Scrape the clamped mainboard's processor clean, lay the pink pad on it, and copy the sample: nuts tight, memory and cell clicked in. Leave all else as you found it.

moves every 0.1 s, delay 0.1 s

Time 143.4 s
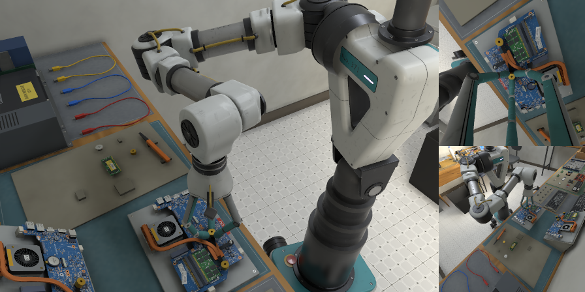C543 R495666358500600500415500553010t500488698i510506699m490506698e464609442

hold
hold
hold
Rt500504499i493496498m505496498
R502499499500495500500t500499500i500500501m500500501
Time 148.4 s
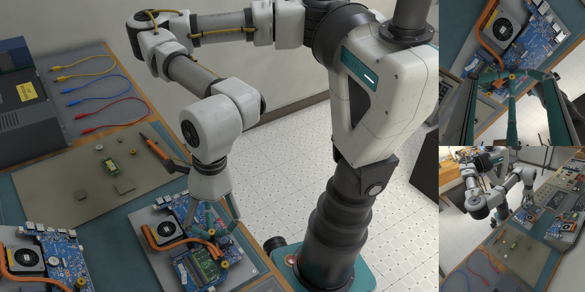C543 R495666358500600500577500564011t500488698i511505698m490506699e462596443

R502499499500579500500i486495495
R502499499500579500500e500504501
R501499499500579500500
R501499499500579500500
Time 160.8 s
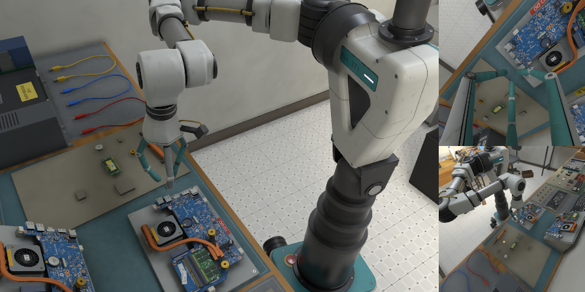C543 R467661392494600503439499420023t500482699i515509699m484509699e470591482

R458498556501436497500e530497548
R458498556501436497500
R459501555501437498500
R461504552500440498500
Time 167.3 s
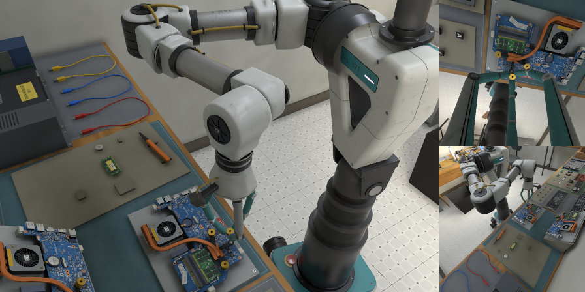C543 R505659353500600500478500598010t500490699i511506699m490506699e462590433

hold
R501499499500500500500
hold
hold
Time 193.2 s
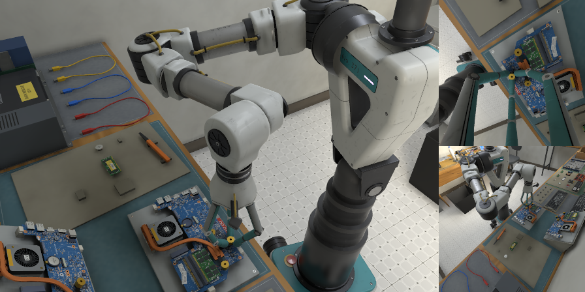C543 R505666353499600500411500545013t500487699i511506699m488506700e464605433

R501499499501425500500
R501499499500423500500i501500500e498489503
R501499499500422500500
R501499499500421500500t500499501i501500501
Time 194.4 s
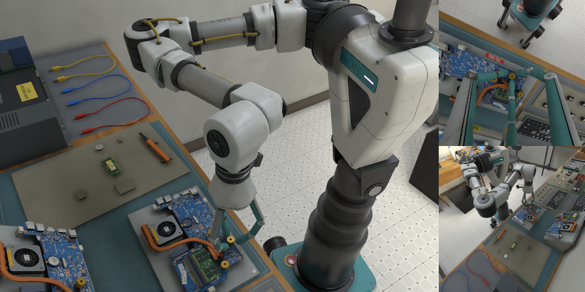C543 R505666353500600500551500414021t500484699i515508699m485508700e463598433

R501499500500421500500e500491501
R501499499500421500500
R500499499500421500500
R501499499500422500500
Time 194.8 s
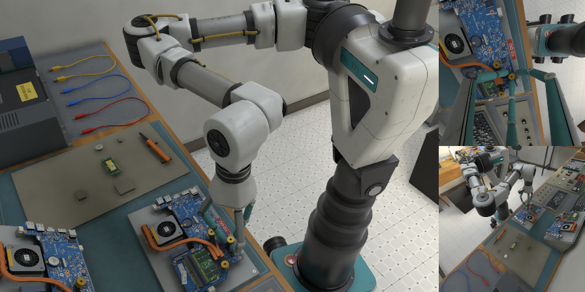C543 R505666353500600500599500486021t500484699i515508699m485508700e462595434

R501499500500422501500
R501499500500422501500
R501499499500421500500
R501499499500421500500
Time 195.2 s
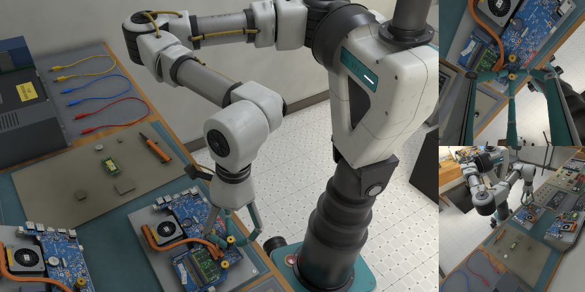C543 R505666353500600500573500568021t500484699i515508699m485508700e462593433

R501499499500421500500
R502499500500421500500
R501499500501425500500e500492500
R500499502505446502500
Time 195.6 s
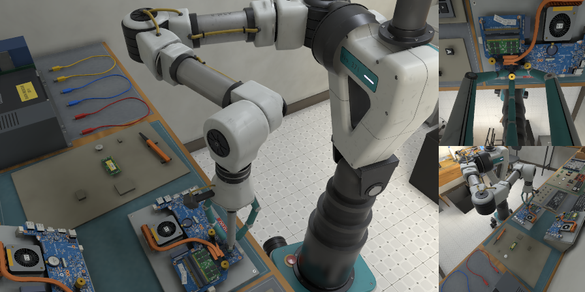C543 R505666353500600500493500600021t500484699i515508699m485508700e462592433

R499498503509474504500
R499498503510511504500
R500498502510541503500
R501499503507560502500
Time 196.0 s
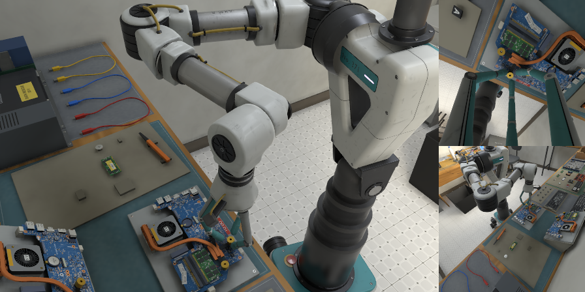C543 R505666354496600507454492589022t500481700i515508699m485508700e463588429

R502499503504569501500e500499502
R503499503502572500500t500504499
R503499502501573500500t500506499
R504499502500573500500t500507498
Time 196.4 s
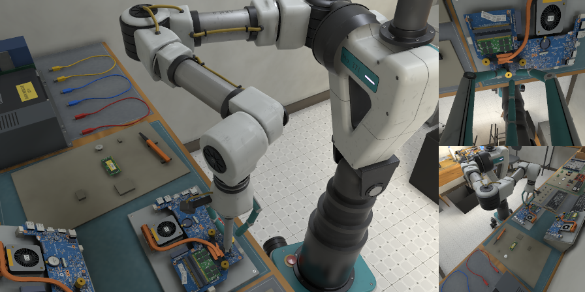C543 R505665355502599513513487598024t500479700i515508699m485508700e463587428

R504499502501573500500t500508498
R503500503501573500500t500510497e498501523
R502500504502574500500t500511497
R502500506502574500500t500512497
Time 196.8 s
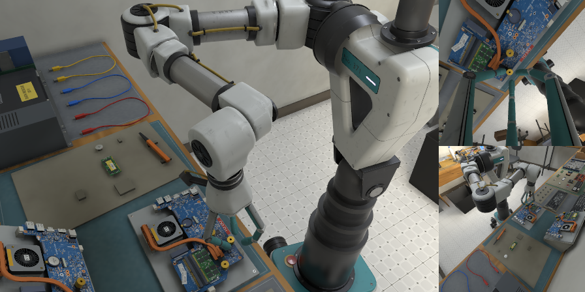C543 R508665353512599505585487551025t500478701i515508699m485508700e462589433

R504500504501574500500t500511497
R506500499500573499500
R506499494500573499500t500512497
R503499491500573499500
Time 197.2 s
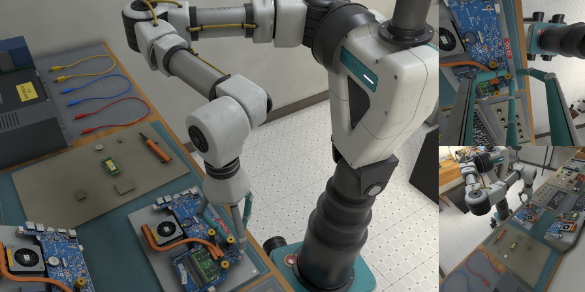C543 R508666354512599496595487472022t500481700i515508699m485508700e462590440

R502499490500573500500e499503503
R500499490499573500500t500510497
R499498490499572500500
R497498491499572500500t500511497
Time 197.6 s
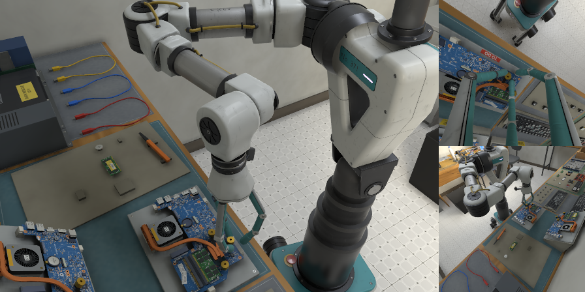C543 R507666352505599489544487411022t500482700i515508699m485508700e462591441

R497499492499569500500t500512497
R498499493498550500500t500513496
R499499494498528500500t500514496
Rt500515496
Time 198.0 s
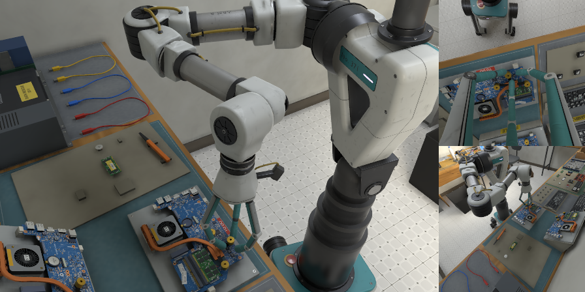C543 R505666351496599488472488405023t500480700i515508699m485508700e462593437

hold
Rt500516496
R500498495499501501500t500517495
hold
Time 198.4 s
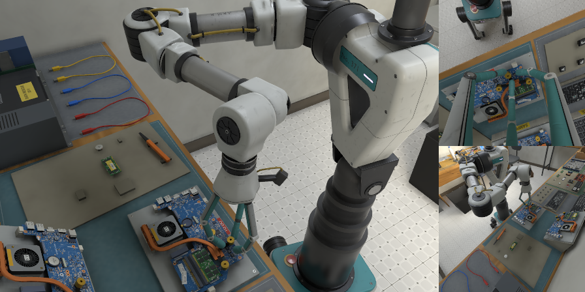C543 R505666351495599488463487408023t500480700i515508699m485508700e462593437

Rt500517495
Rt500518495
R498499495499513500500
R496499495499534500500t500518495
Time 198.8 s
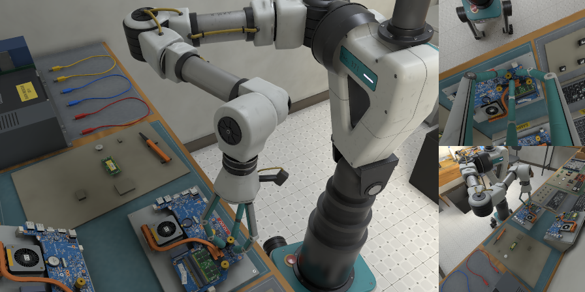C543 R505666351494599488463487408023t500481700i515508699m485508700e462593437

R495499495499554500500t500518495e501504491
R494498496498566501500t500519494
R494498497498571502500
R494498499499573502500t500520494
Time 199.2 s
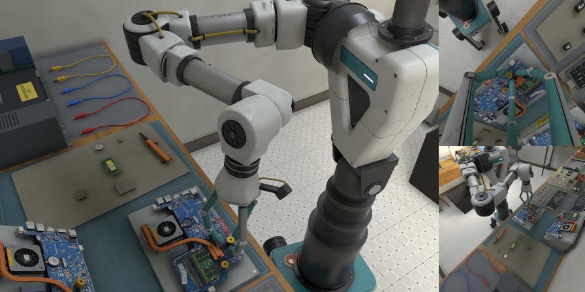C543 R504666352490599492425488436022t500481700i515508699m485508700e462594433

R493498500499561501500
R494498500499539501500
hold
hold
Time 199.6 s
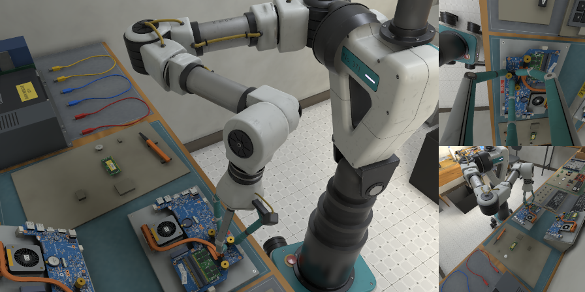C543 R504666352487599500401487494022t500482700i515508699m485508700e463597429

hold
hold
R494498499500516502500
R494499500500531502500t500520494e500499498
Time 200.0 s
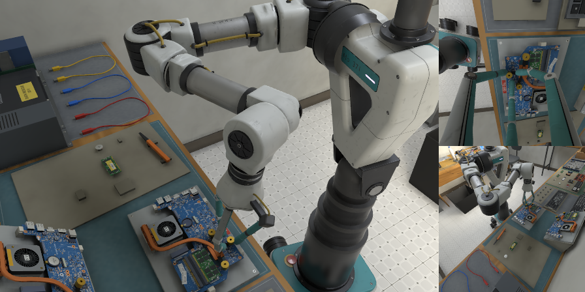C543 R504666353487599501401487503022t500482700i515508699m485508700e463597429

R494499501500542502500
R494498501499543501500e500493498
R493499501499532501500e498487502
R494499503500519501500e498483502
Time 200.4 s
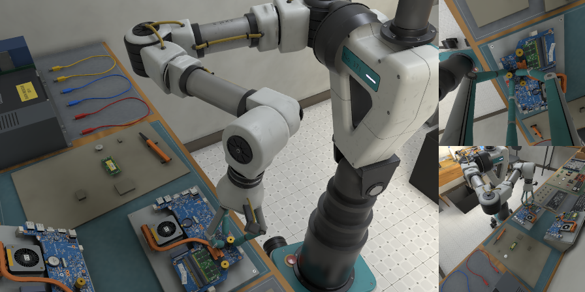C543 R504665353488599505407487533022t500482700i515508699m485508700e463597427

Rt500520493e499487503
R494499503
R494499502
R493499502
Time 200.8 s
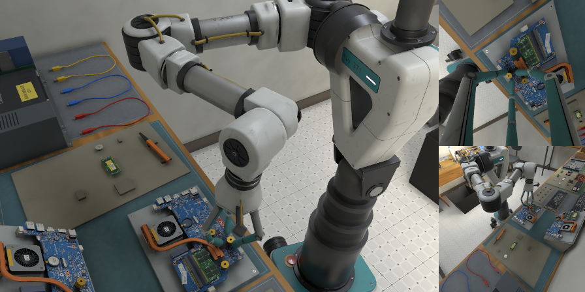C543 R503665353489599507416487553022t500482700i515508699m485508700e463593427

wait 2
R493499503
hold
Rt500521493
hold
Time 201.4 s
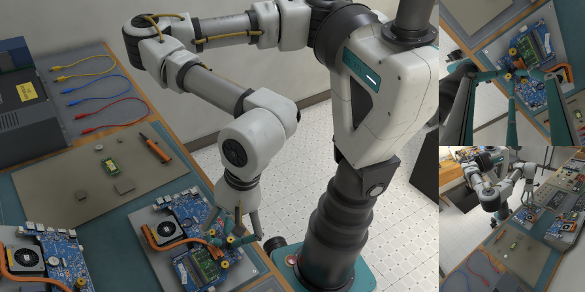C543 R503665353489599507416487553022t500481700i515508699m485508700e463593427

hold
R497499500
R501498498
R502493497498501498500
R501487498496500495500
R499483500494500492500
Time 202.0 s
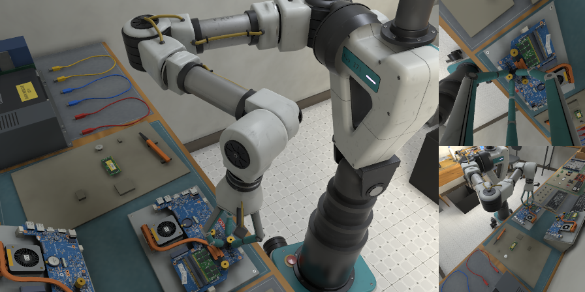C543 R504665352490599507416487553019t500486699i515508699m485508700e463593426

R499482502494500491500t500510496
R500487501t500488504
Rt500483506
R502497499499500499500t500485505
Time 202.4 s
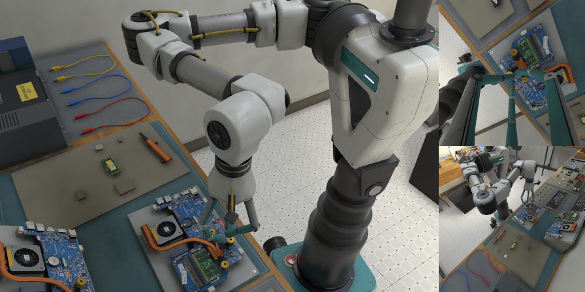C543 R504660352499600501416498554010t500499694i515508699m485508700e462593433

Rt500493502
Rt500497501
R501499499
Rt500495502i504502502m496502501
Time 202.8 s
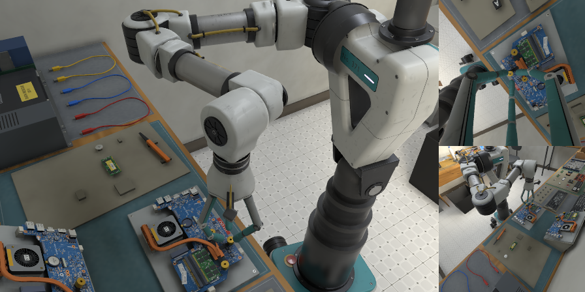C543 R504660352500600500416500554020t500484699i515508699m485508700e462593433

Rt500477505i520512505m480512505
Rt500449505i544526505m456526505
Rt500436500i558533500m442534500
Rt500446495i548528495m452528495
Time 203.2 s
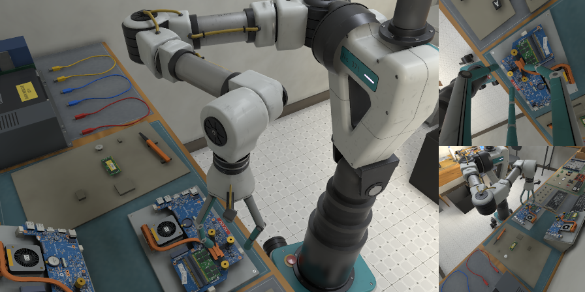C543 R504660352500600500416500554069t500458705i535520705m465520705e462593433

Rm473515494
Rt500489497
hold
hold
Rt500505499i494496500m506497500
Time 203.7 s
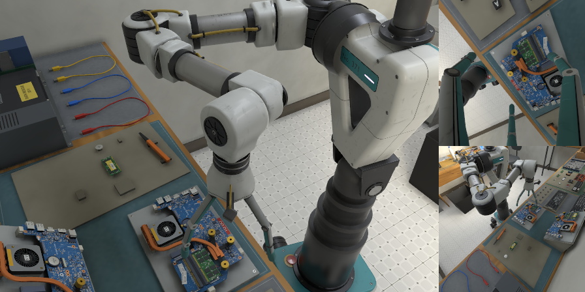C543 R504660352500600500416500554175t500404700i583548700m417548700e462593433

Rt500519504i479487506m521488506
Rt500532507i472484507m528484507
Rt500532505i472484505m528484505
Rt500527502i479488502m521488502
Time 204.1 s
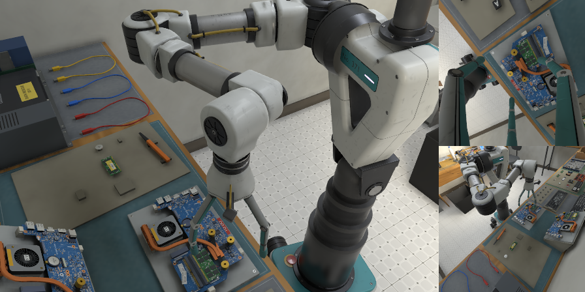C543 R504660352500600500416500554127t500429705i560534706m440535706e462593433

Rt500518499i485491499m515492499
Rt500516498i488493498m512493498
Rt500513497i491495497m509494497
Rt500512497i491495497m509495497
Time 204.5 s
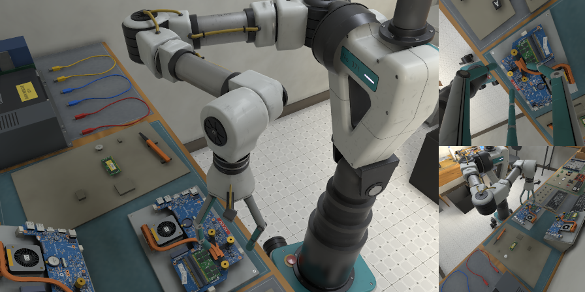C543 R504660352500600500416500554077t500456704i539522705m461523705e462593433

Rt500511496i492495496m509495496
Ri492495496m508495496
hold
hold
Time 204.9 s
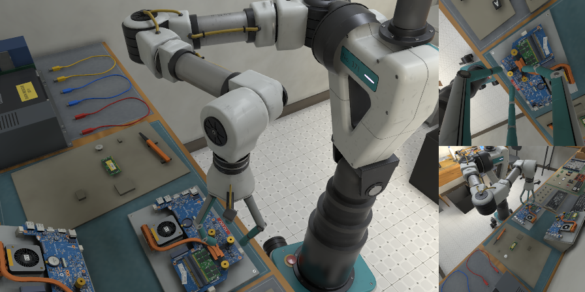C543 R504660352500600500416500554051t500469700i528516700m472516700e462593433

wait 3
R501500499
hold
hold
R491500508500496500500t500494485i505503485m496503485
R479501517500490500500t500500470i500500470m500500470
R463502530500484500500t500501485i500500493m501500493
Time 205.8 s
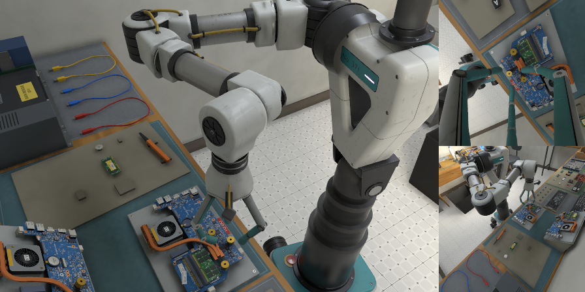C543 R503660353500600500414500552051t500467691i527516691m473515691e462593434

R451502540500478500500t500514495i484491493m516491493
R443503546500475500500t500500493i500500491m500500491
R440503549500473500500t500506494i492495492m508496492
R439503549501473500500t500514489i484491490m515491490
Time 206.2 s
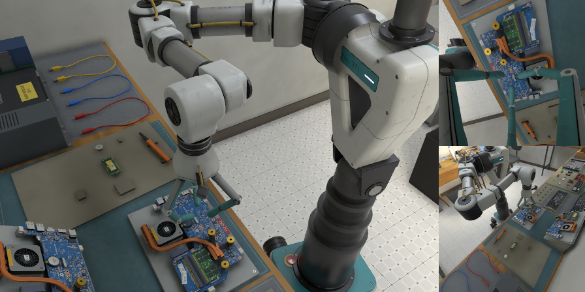C543 R486661366500600499405500530035t500474674i520511674m481511674e462594452

R438503549501472501500t500497496i505503495m495503495
R438503549501472501500t500502492i497499488m502498488e515496554
R438503549500472501500t500500499i504503497m496503497
R438503549500472501500t500502500i502501500m498501500
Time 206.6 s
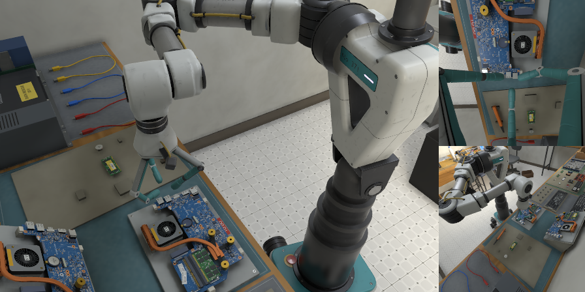C543 R466662382500600500400500499028t500477666i517510665m483510665e466594472

R438503549500472501500t500492502i509505503m491505503
R438503549501472501500t500488501i511506501m489506501
R438504549501472501500
R441508547501474501500t500497500e511499520
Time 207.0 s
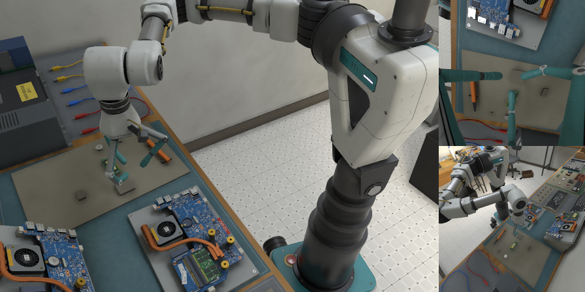C543 R445664399500600500405500468045t500471668i524514667m475514667e472593485

R447513542500476501500
R463518530500483501500
R479521517500489501500
R492516507501495501500
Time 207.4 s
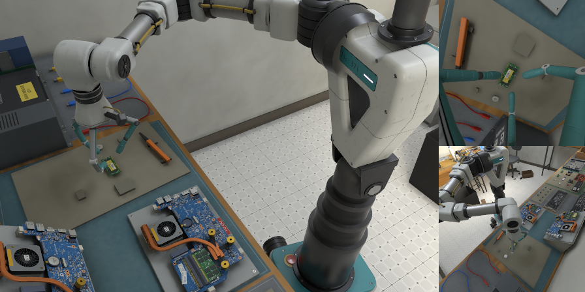C543 R428669411500600499416500446048t500470668i526515667m473515667e475593491

hold
hold
R501500499
hold
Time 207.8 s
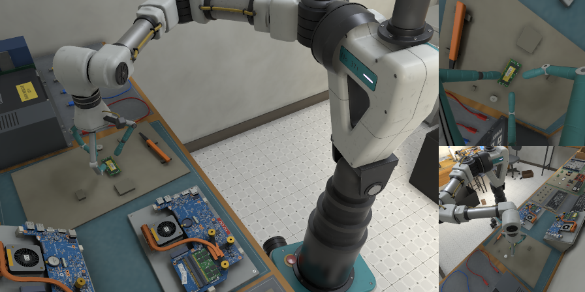C543 R427672413500600500418500443048t500470668i526515667m473515667e475595491

hold
hold
R502507499
R502516499
R502520500
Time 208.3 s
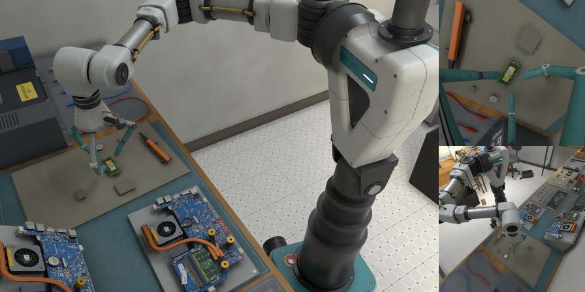C543 R427672413500600500418500443048t500470668i526515667m473515667e475595491

R501517500
R501510500
R501504499
hold
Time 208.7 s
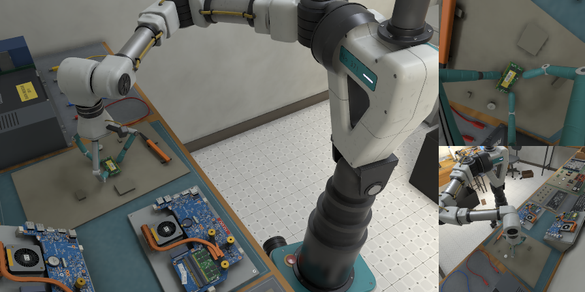C543 R427679413500600500418500443048t500470668i526515667m473515667e475598491

hold
hold
Rt500503500i498498500m503499500
Rt500508500i493496500m508496500
Rt500501500i499499500m502499500
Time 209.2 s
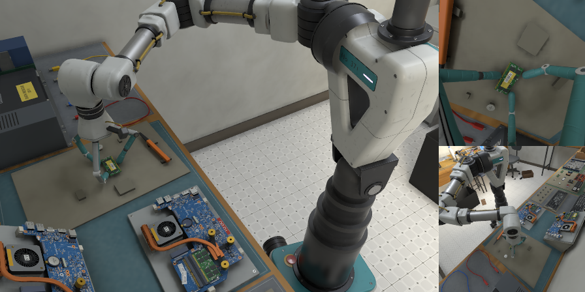C543 R427679413500600500418500443046t500471668i525514667m475515667e475598491

Rt500503498i496498498m504497498
Rt500503498i496498498m503497498
Rt500505498i495497498m505497498
R501498500
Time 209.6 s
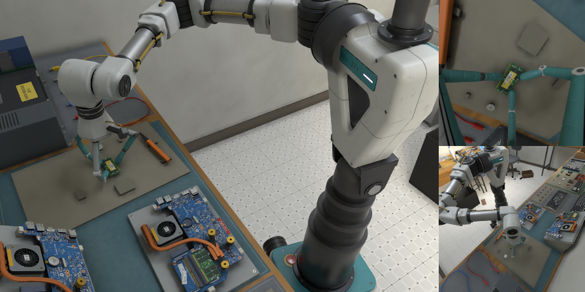C543 R427679413500600500418500443036t500475666i521513666m479512666e475598491

R501497500t500504499i497497499
Ri497498499m503498499
R501497499
R501495499t500504499
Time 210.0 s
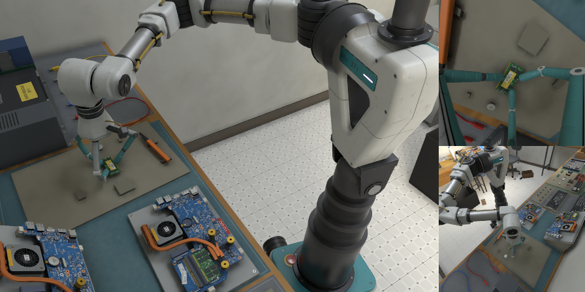C543 R427679413500600500418500443033t500476666i519512666m481512666e475598491

R502487499
R503479497
R506470492i497497500
R512467483500500499500e494486492
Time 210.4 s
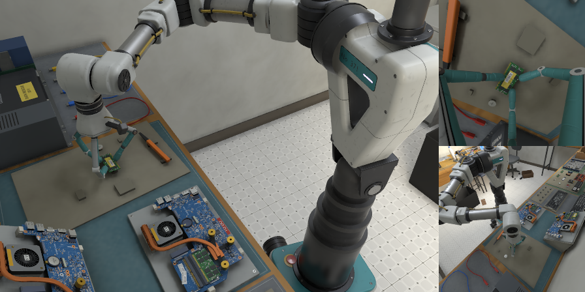C543 R427675412499600500418500443032t500477667i519512666m482512666e475597491

R523472468501501499500e490488484
R533481453501501498500e486492475
R540490443501502498500
R544495437501502498500
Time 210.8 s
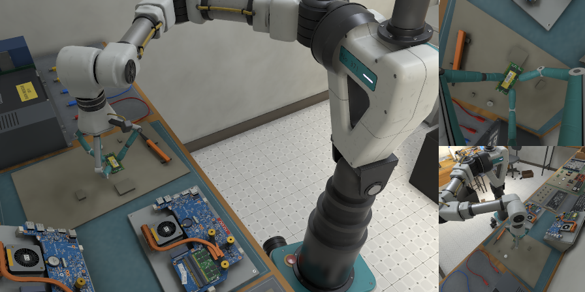C543 R435667402501600501417501444032t500477667i518512667m482512666e472593486

R546498435501502498500
R546499434501502498500
R546499434501502498500e485502446
R546499434501502498500e487501443
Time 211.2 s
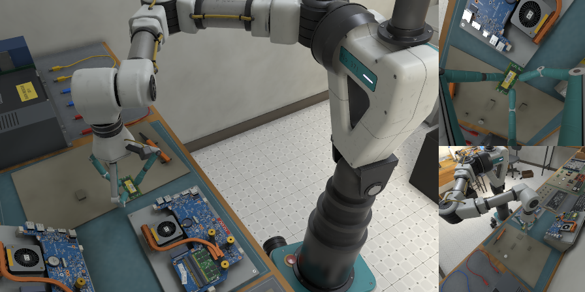C543 R447666383503600502416503446032t500477667i518512667m482512666e466594471

R546499435501501498500e490500441
R546499435501501497500
R546499435501502498500
R546499435501502498500
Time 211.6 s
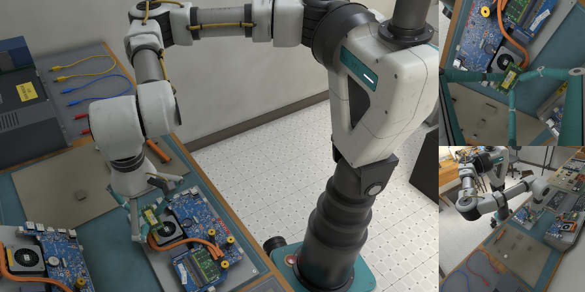C543 R464666359506600504415507448032t500477667i518512667m482512666e462594451

R545500437500502498500
R542502442500502498500
R531508457
R520513473e505506473
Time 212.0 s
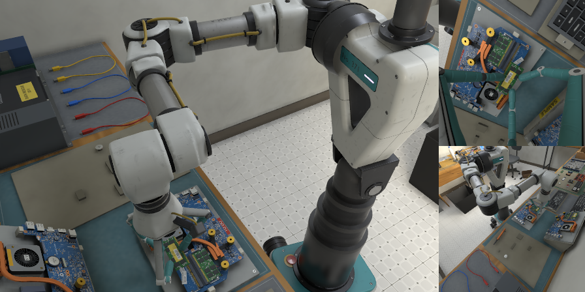C543 R478667339508600505414509450032t500477667i518512667m482512666e463596429

R510512487
hold
R502502498
hold
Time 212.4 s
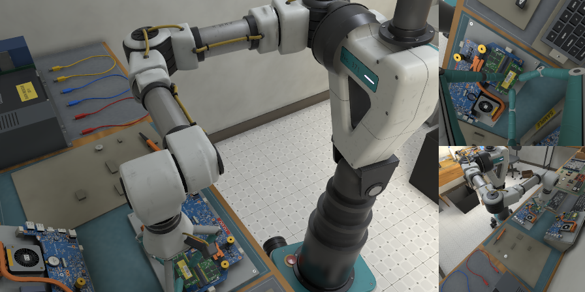C543 R482670334508600505414509450032t500477667i518512667m482512666e464597422

hold
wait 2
R500506499499500500500
R500512499498500501500
R500514500
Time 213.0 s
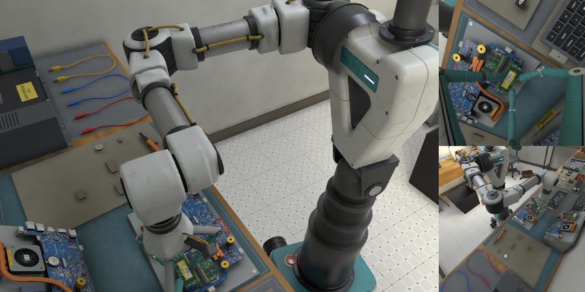C543 R482671334508600504414509450032t500477667i518512667m482512666e464598423

R501511500
hold
R501503499
hold
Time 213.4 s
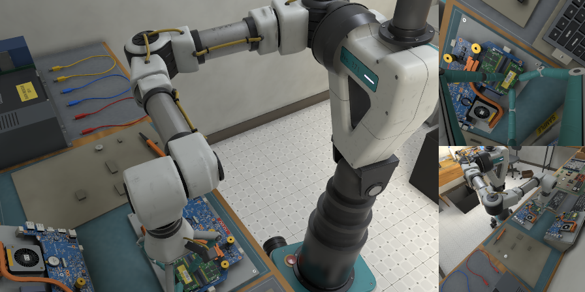C543 R481675334507600502414508450032t500477667i518512667m482512666e464600424

hold
Rm503497499
Rt500502499i500499499m500499500
Rt500498500i504501500m496501501
Rt500495501i506503501m494503502
